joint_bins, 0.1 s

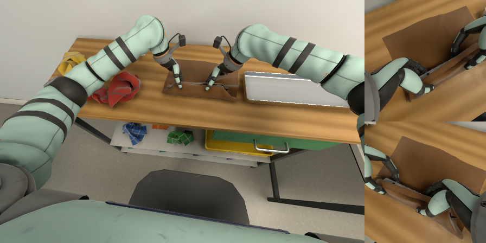R joints 79 42 -69 84 118 -79 95, 507 -24 879, -60 49 -63, 73 1 -68, 25, tips 11 22 104, 18 59 106, 4 59 105. L joints 63 38 -43 86 113 -109 103, 503 74 879, -62 -43 -66, -72 -1 69, 24, tips 12 -24 104, 18 -61 105, 4 -59 104. Torso joints 213. Base. Head 8 55. Camera 147 10 1313, 43 8 -90, 14 -99 -2

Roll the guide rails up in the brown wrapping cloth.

129 124 128 118 140 121 127 31 128 128 128 128 128 128 128 128 128 132 126 125 119 138 123 129 28 128 128 128 128 128 128 128 128 128 128 128 128 128 128 128
